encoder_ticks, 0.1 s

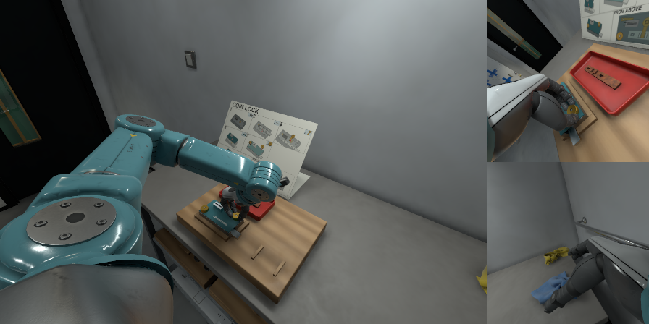R joints -3 26 29 140 61 -70 51, 425 -269 226, 36 77 -53, 92 -38 6, 96, tips 15 -12 123, 21 106 124, 4 106 125. L joints 81 74 -95 121 -123 107 -30, 362 444 85, 0 0 -100, 20 -98 0, 16, tips 15 -31 124, 24 -63 125, 6 -63 125. Torso joints 295. Base. Head 55 34. Camera 124 72 570, 48 68 -55, 82 -58 0
2015,2341,2378,3641,2742,1250,2631,96,15,-12,123,21,106,124,4,106,125,2973,2892,969,3429,649,3269,1710,16,15,-31,124,24,-63,125,6,-63,125,295,0,0,2048,2669,2431

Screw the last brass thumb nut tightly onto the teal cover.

2015,2341,2378,3642,2742,1250,2631,96,15,-12,123,21,106,124,4,106,125,2960,2993,941,3539,472,3129,1447,2,17,-48,118,22,-54,122,6,-55,122,295,0,0,2048,2668,2431
